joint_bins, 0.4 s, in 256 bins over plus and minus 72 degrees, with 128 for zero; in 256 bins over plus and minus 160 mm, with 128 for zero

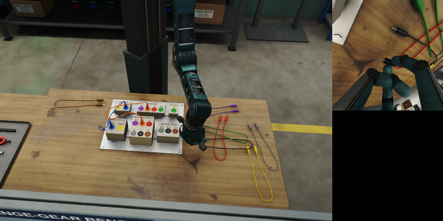R joints 44 15 80 -18 -94 -83, 381 -257 890, 32 21 -92, 72 58 38, 19, tips 0 29 105, 15 9 152, -6 3 148. Torso joints 833. Base. Camera 621 -827 1866, -38 51 -77, 80 60 0

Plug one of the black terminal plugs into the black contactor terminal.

131 128 127 135 157 77 7 128 128 128 128 128 128 128 128 128 128 128 128 128
